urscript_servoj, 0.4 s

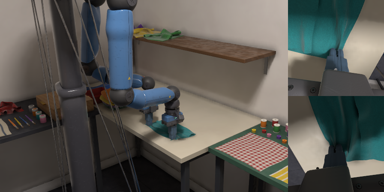R joints -24 -12 93 0 -82 -78, 324 -105 14, -1 0 -100, 98 21 -1, 2. L joints -31 -17 97 1 -81 -44, 280 91 14, -1 0 -100, -97 -25 1, 2. Torso joints 782. Base. Camera -301 -1428 766, 32 88 -34, 93 -36 -5
servoj([-0.4237, -0.2016, 1.6168, 0.0020, -1.4282, -1.3564]) # right
rq_move(249) # right
servoj([-0.5443, -0.2891, 1.6896, 0.0108, -1.4122, -0.7758]) # left
rq_move(249) # left
set_torso([0.782])
set_base([0.000, 0.000, 0.0000])

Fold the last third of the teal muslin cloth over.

servoj([-0.3908, -0.0845, 1.5613, 0.0333, -1.6684, -1.3970]) # right
rq_move(244) # right
servoj([-0.4263, -0.2065, 1.6787, 0.1194, -1.6248, -0.8949]) # left
rq_move(242) # left
set_base([0.000, 0.000, 0.0001])
